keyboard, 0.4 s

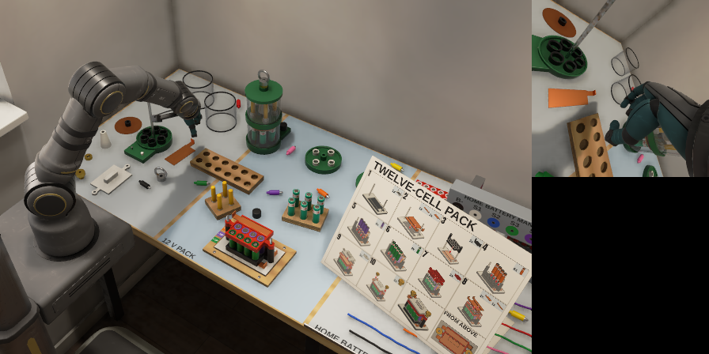R -188 1092 1325, 17 99 -1, 3 1 100, 17, tips 14 19 91, 14 60 91, 5 36 62. Base. Camera 2029, 0 69 72, 100 0 0

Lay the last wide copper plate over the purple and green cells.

> a10 f3 w24 q16 l1
